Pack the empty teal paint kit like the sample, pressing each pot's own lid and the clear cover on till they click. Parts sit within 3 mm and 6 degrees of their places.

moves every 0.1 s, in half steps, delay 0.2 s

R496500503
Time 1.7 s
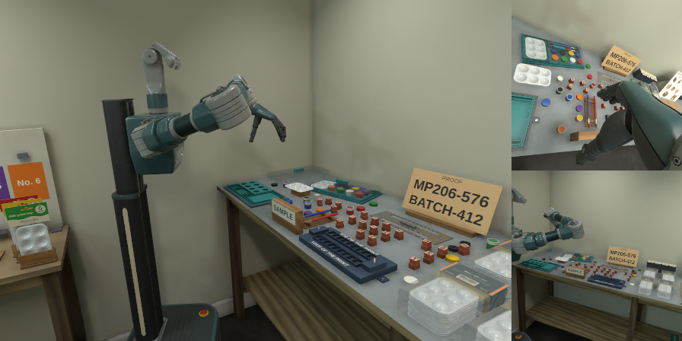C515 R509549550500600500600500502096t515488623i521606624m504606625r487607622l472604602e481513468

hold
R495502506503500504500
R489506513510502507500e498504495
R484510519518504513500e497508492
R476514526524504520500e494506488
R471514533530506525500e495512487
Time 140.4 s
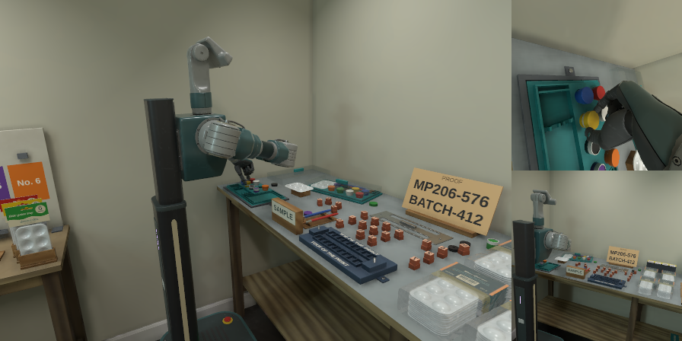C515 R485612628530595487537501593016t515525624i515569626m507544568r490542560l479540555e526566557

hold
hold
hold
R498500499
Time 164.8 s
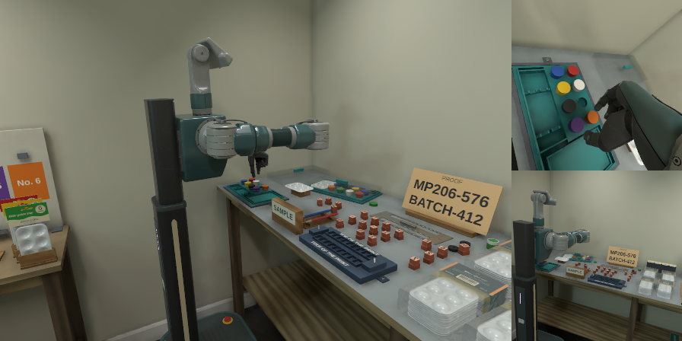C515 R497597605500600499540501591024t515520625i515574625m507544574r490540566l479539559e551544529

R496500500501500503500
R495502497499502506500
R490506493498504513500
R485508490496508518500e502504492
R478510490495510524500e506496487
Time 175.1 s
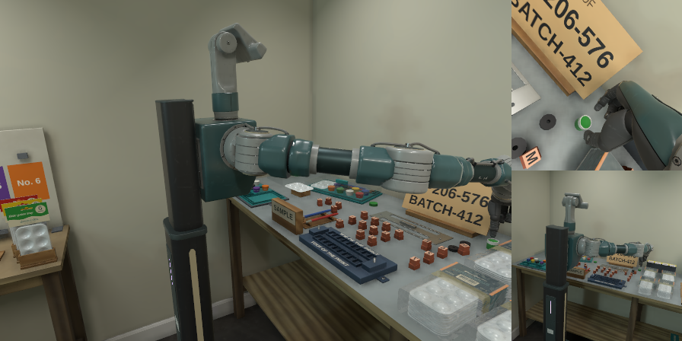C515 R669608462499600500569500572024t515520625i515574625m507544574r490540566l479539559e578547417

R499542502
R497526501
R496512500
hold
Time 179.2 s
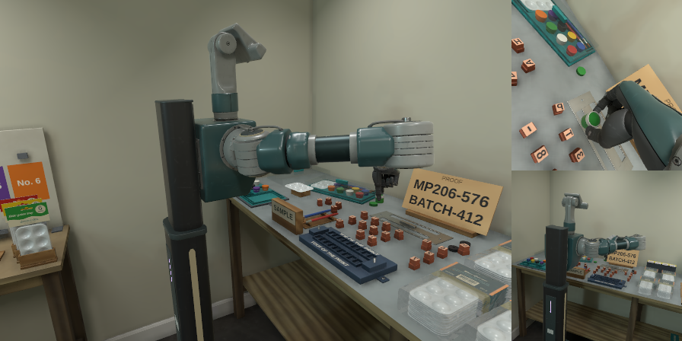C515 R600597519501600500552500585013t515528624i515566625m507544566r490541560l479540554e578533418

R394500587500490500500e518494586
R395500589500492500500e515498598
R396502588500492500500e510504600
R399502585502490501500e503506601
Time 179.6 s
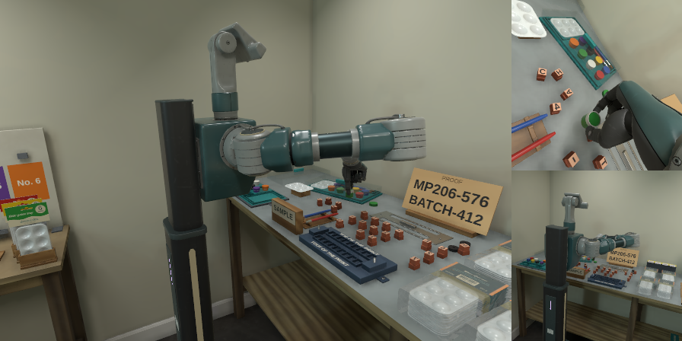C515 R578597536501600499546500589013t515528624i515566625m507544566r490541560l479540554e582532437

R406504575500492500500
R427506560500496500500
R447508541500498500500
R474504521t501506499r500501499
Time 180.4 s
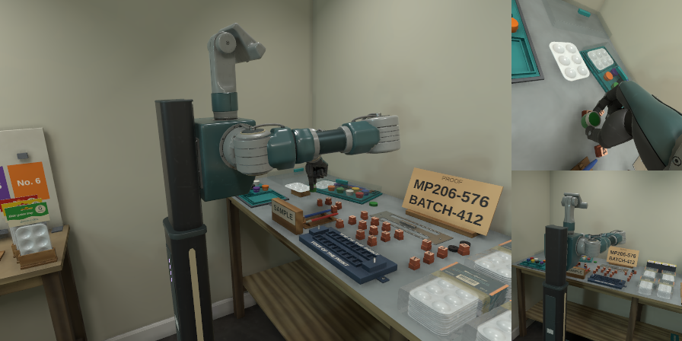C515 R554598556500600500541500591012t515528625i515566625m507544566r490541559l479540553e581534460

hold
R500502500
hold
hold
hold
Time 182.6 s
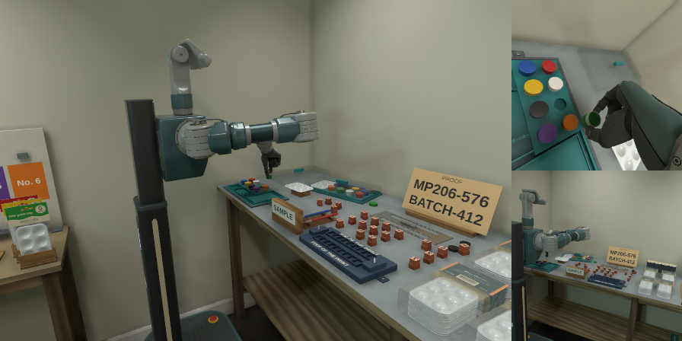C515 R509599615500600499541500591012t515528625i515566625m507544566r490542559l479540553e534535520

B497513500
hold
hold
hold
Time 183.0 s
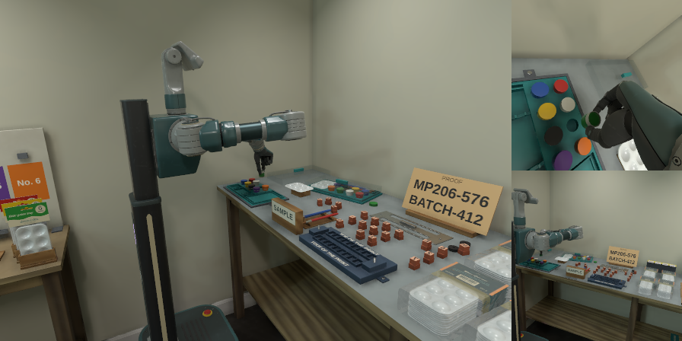C515 R503599622500600499541501591012t515528625i515566625m507544566r490542559l479540553e530535526

hold
hold
R488512507 B500500500
R482524509502498501500
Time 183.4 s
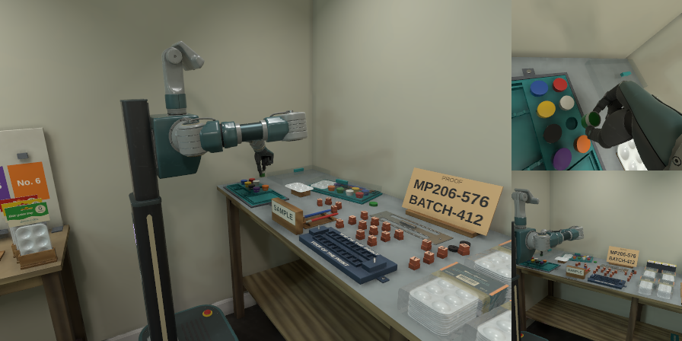C515 R504599621500600500541500591012t515528625i515566625m507544566r490542559l479540553e530535525

R485532508
R494530504
R497520501
hold
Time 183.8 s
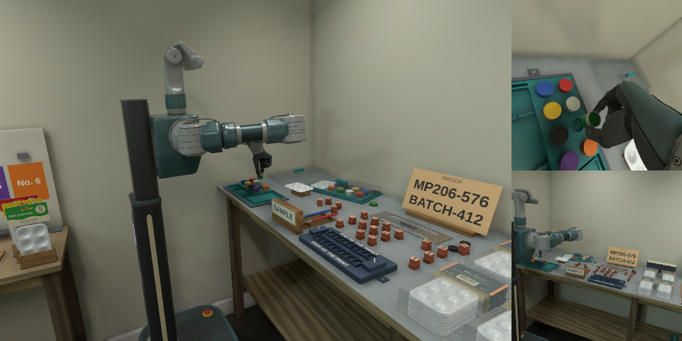C515 R501604623500600500540500592012t515528625i515566625m507544566r490542559l479540553e530539527

hold
hold
hold
R500520500
R501540498
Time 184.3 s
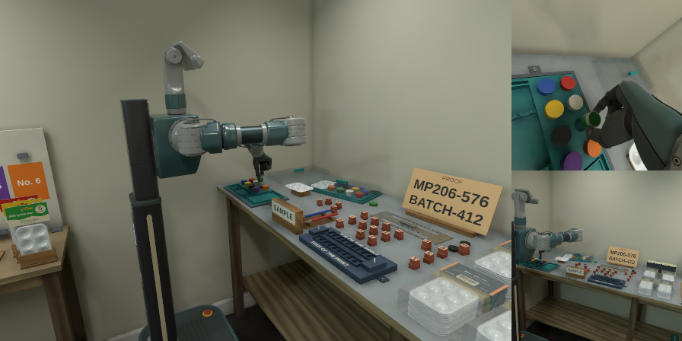C515 R501605623499600500540500591012t515528625i515566625m507544566r490542559l479540553e530540527

R501544498
R500532500
R497526501500500500500e499512502
R497522501
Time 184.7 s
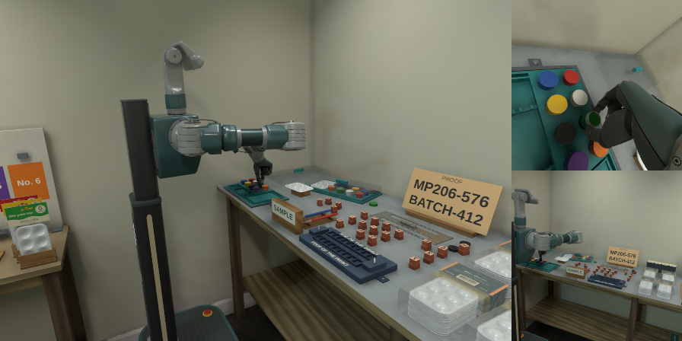C515 R502613622499600500540500591012t515528625i515566625m507544566r490542559l479540553e530545527

hold
Rt501504499i500495499
Ri500496499m500500501r500500501l500500501
R497500501
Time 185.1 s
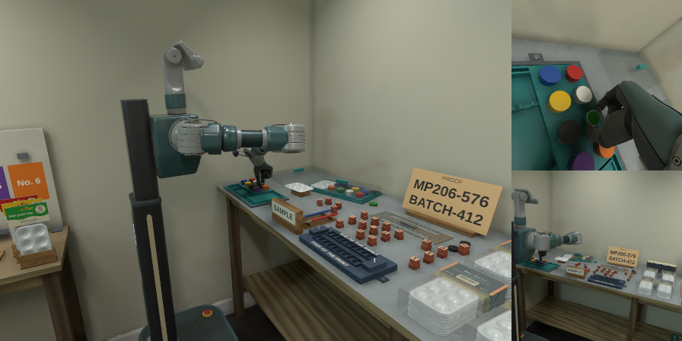C515 R502616622499600500540500592012t516528625i515566625m507544566r490542559l479540553e530546527

Rt500503499i500497499
Rt500501500i500499500
Rt500499500i500501500m500500499r500500499l500500499
Rt500499500i500501500
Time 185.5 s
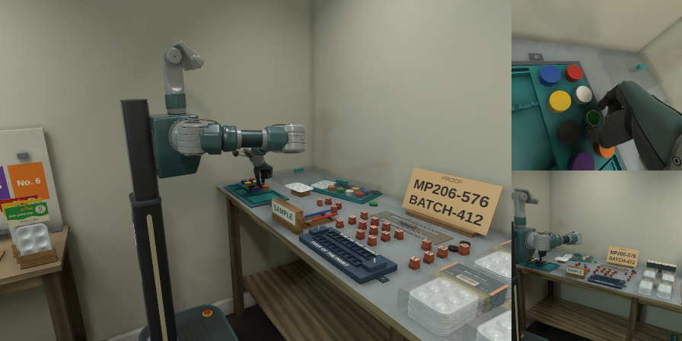C515 R502616622499600500540500591013t516527625i515567625m507544567r490542560l478540554e530546527

Rt500498500i500502500
Rt500497500i500503500
Rt500494500i500505500m500500501r500500501l500500501
Rt499494500m500500504r500500503l501499503
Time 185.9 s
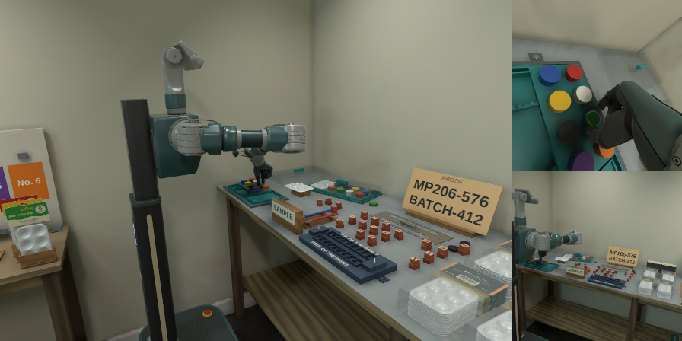C515 R502616622499600500540500591016t516525625i515569625m507544566r490541559l478540553e530546527

Rt499496500i500503500m499500506r500500504l501499504
Rm499500505l500499504
R498494499m500500504r500500502l500500502
R498474499m500500502r499500502l500500502
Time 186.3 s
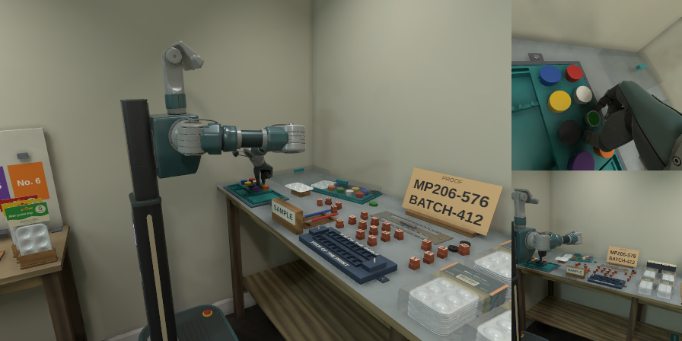C515 R502616622499600500540500591024t515520625i515574625m506544572r490541563l479539557e530546527

R504450495
R532434480500504500500
R565434462500510500500r500499501
R592452447500512500500m500500501e508460419
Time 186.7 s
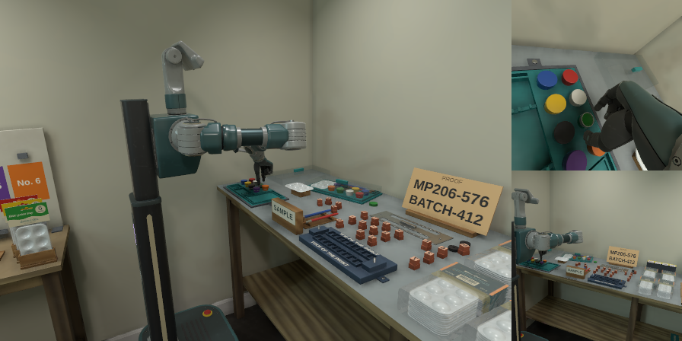C515 R504608621499600500541500591024t515519625i515574625m506543574r490541565l478539559e531541524

R605476439499514502500e503472419
R611492435499516502500r500500501e499484418
R609498435498516499500
R610500433498514499500
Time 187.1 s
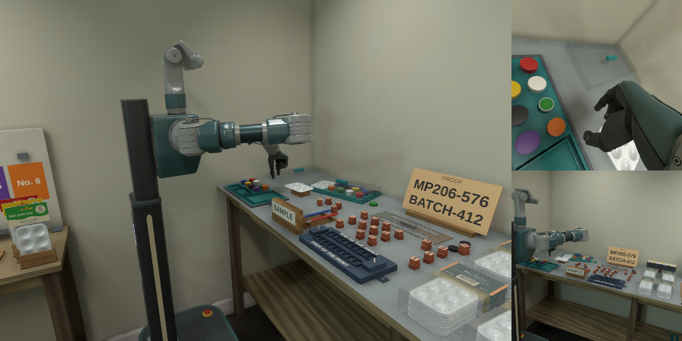C515 R526601609498600501550500587024t515519625i515574625m506543574r490540566l478539559e532535508

R612498434500514500500
R611498435500516500500
R611498435501516498500e491498458
R611498435499514497500
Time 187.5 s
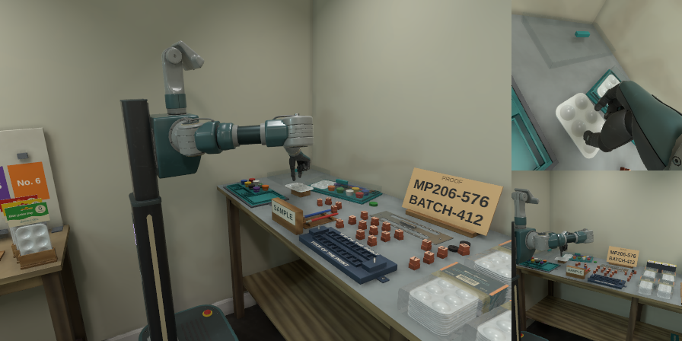C515 R549601596498600500559501581024t515519625i515574625m506543574r490540566l478539559e530536494

R612498434498514499500
R609498435500516500500
R609498435500516500500
R609498435500516500500e498506495
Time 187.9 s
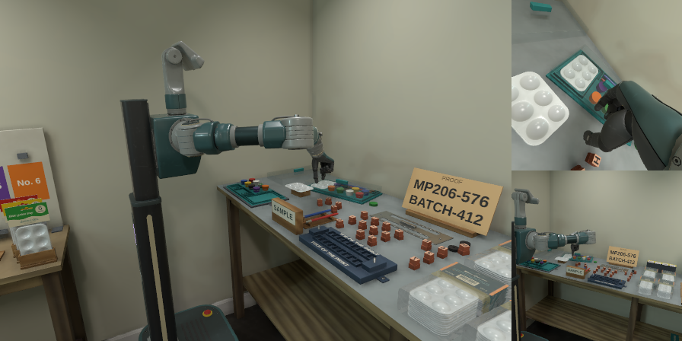C515 R573601583499600500567501574024t515519625i515574625m506543574r490540566l478539559e529536488

R611500435500516500500e503510508
R610504437499514497500e504514515
R607510438499514497500e508522526
R600518439501514498500e510526536
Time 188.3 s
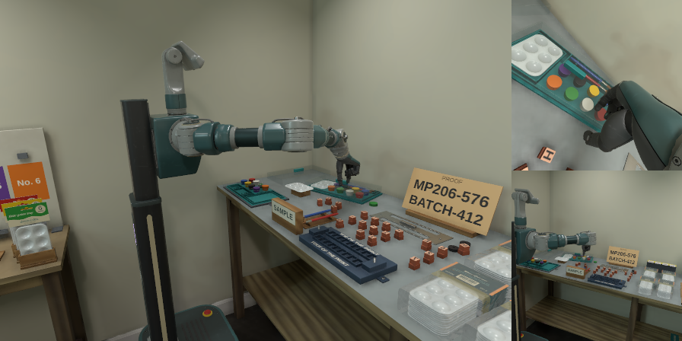C515 R596602569498600500575501566024t515519625i515574625m506543574r490540566l478539559e529538488

R588530447500514500500e511536547
R559536464
R531538482499504497500
R510524494
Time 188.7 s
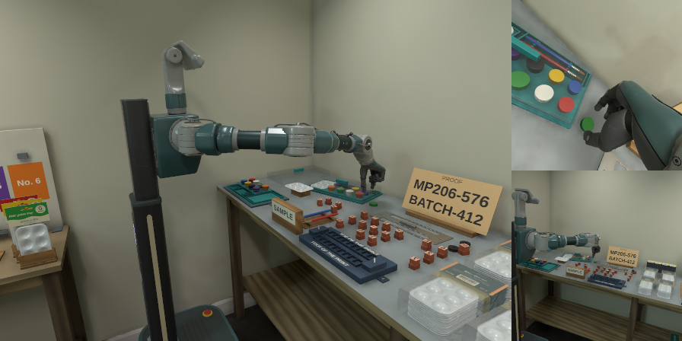C515 R615607559498600500580501560024t515519625i515574625m506543574r490540566l478539559e530544496

hold
hold
hold
hold
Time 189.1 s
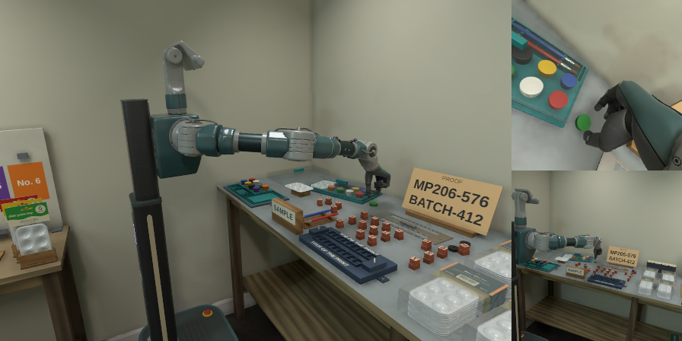C515 R616611558499600500581500559024t515519625i515574625m506543574r490540566l478539559e531546497

hold
R496496500
hold
hold
R497496501
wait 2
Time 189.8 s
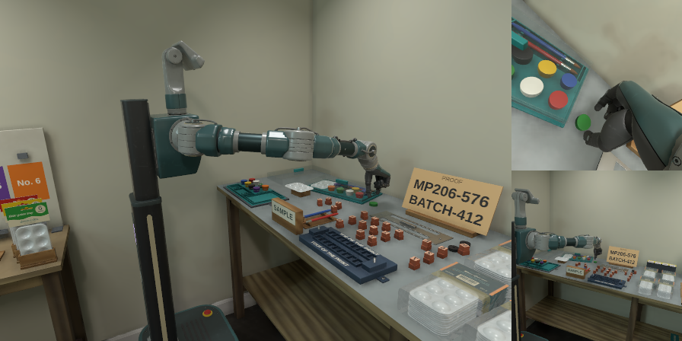C515 R617610558499600500581500559024t515519625i515574625m506543574r490540566l478539559e531546497

R496514503
R498530504
R498542504
R499540502501502498500
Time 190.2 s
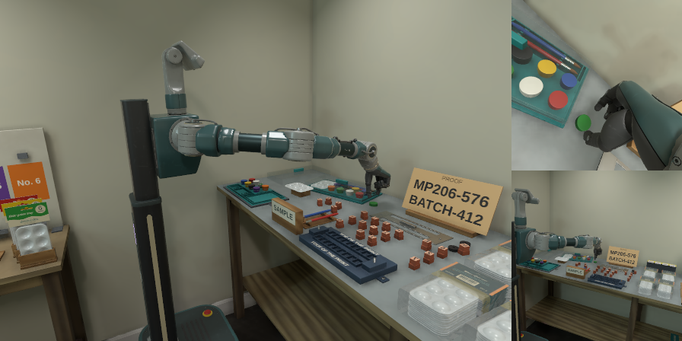C515 R617613558499600500581501559024t515519625i515574625m506543574r490540566l478539559e531548498

R497532501
R496522500
R496510500
hold
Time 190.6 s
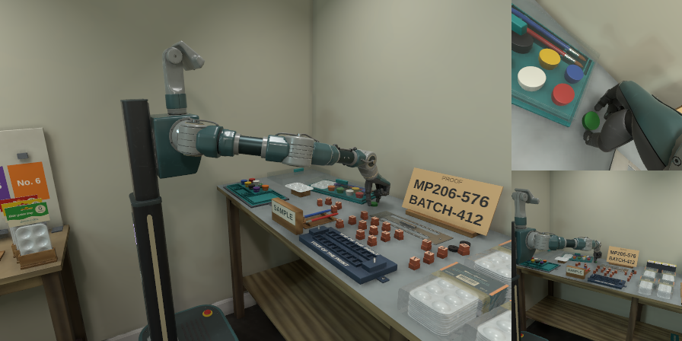C515 R617620558500600501581500559024t515519625i515574625m506543574r490540566l478539559e530552500

hold
Rt500503500i500497500
Rt500506500i500495500
hold
Rt500506500i500494500
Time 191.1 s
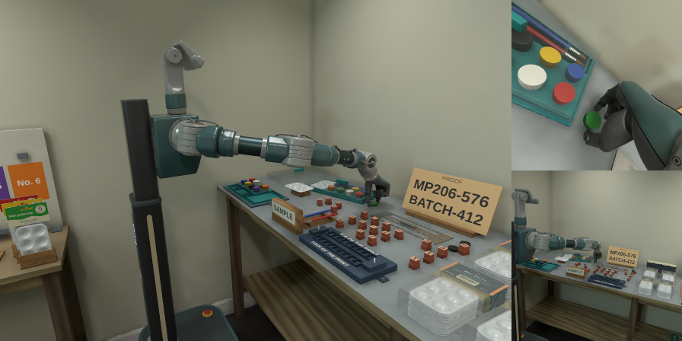C515 R617621558500600501581500558024t515520625i515573625m506543574r490540566l478539559e530552500

Rt500506500i500495500
Rt500505499i500496499m500500499r500500499
R496498500t500507498i501494498m500500497r500500497l501500498
R495476502
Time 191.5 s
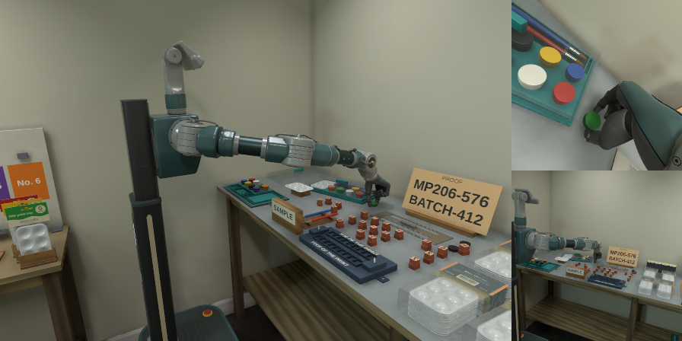C515 R617620558500600501581500558018t515523625i515569626m506543574r490540566l478539559e530552500

R491450505t501509498i501494499m500500497r500500497l501500497
R466426519498496499500t501508499m500500497r500500497e500452471
R437422534498490499500m500500497r500500497l500500498e496442458
R410440550500486500500m500500497l500501498
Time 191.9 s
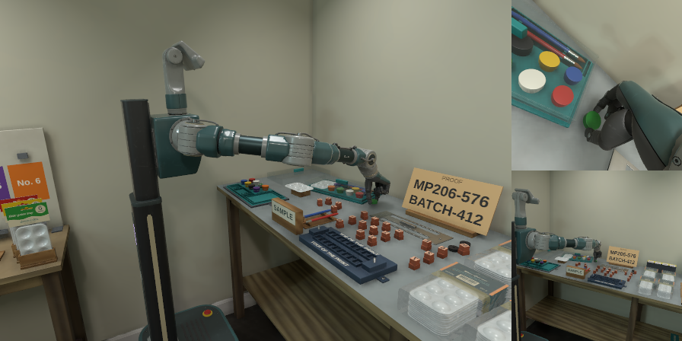C515 R616615559500600501581500559016t515525624i515569625m506543571r490540563l479539557e530547497

R394468560500486500500
R386490567500486500500t500506499m500501498r500501498l500501499
R384496566500486500500
R383498568499484502500e500488500
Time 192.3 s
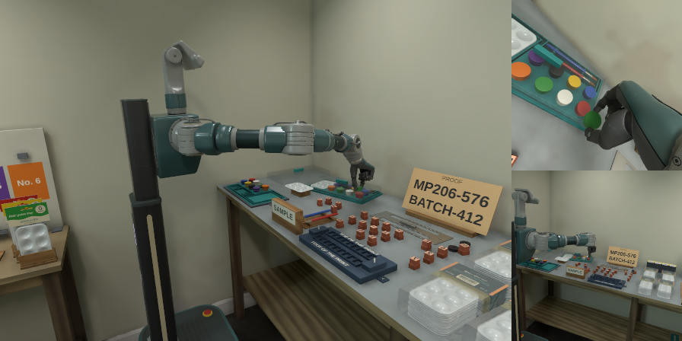C515 R598604569500600500575499566016t515525625i515569625m506544567r490540560l479540554e529539488

R384498566499484502500e501488507
R385500569500484500500e503490512
R386500567500484500500e506498520
R386498567500484500500e508498530
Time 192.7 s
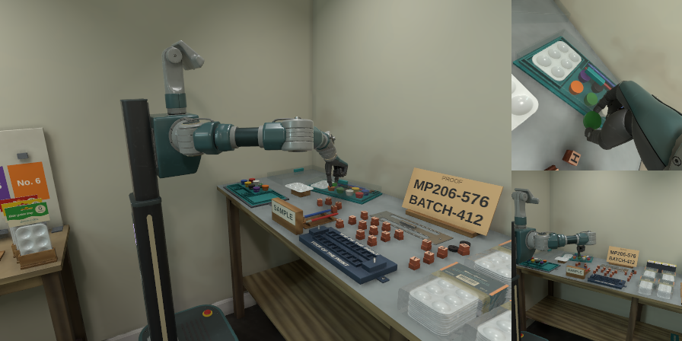C515 R574604582500600500568500574017t515525625i515569625m506544566r490541559l478541554e529536489

R384502566499484502500e508500535
R384500566499486502500e509502546
R386498567500486500500e509504551
R386498567500484500500e508500557
